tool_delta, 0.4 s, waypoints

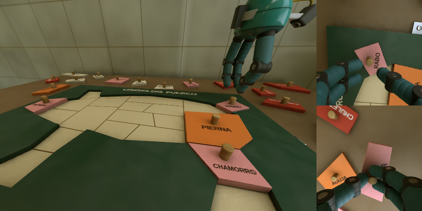R 394 50 155, 0 100 0, 100 0 0, 2, tips 0 -9 145, 12 8 147, -12 11 147. L 178 67 233, 0 100 0, -14 0 -99, 20, tips 0 19 145, 12 -18 146, -12 -18 146. Base. Head 0 28. Camera 135, 0 47 88, 100 0 0

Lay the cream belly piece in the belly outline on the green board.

R514378495500499552498t500503499i500499500m500496499 L440456483500500488501t500500500i500500500m500500500 B500500500
